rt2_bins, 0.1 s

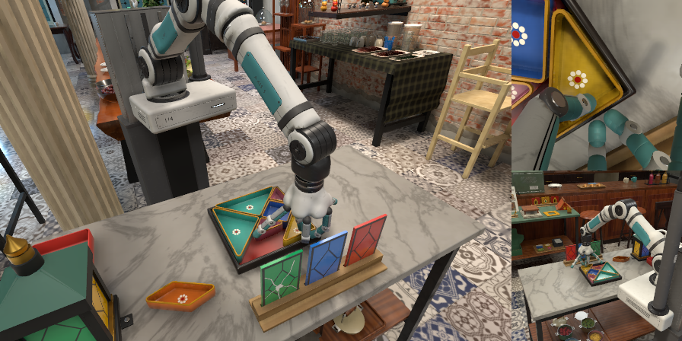R 684 51 43, -5 6 -100, 98 -20 -6, 15, tips 0 -15 146, 113 -37 129, 9 12 147, -10 14 147, -113 -37 129. Camera 1005 -320 540, -68 49 -55, 60 80 -4

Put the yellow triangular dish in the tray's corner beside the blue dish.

0 127 124 134 127 127 125 234 128 128 128 128 128 128 128 128 128 128 128 128 128 128 128
